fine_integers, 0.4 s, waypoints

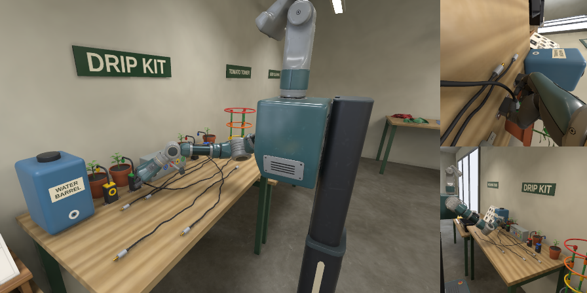R 670 60 40, 68 -1 -73, -7 99 -7, 7, tips 17 31 106, 18 63 108, 6 43 71, -10 41 61, -22 40 56. Base. Camera -75 616 513, 48 -82 -31, -86 -51 2
67031,6014,3983,-1187,23927,-563,704,1705,3084,10596,1767,6299,10806,643,4278,7085,-1014,4110,6122,-2177,3978,5570,0,0,0

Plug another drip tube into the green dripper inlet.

67073,6053,4278,-1185,23924,-561,243,1787,3490,10501,1844,5750,10622,567,4371,7397,-1013,4003,6484,-2136,3866,5973,-2,0,0
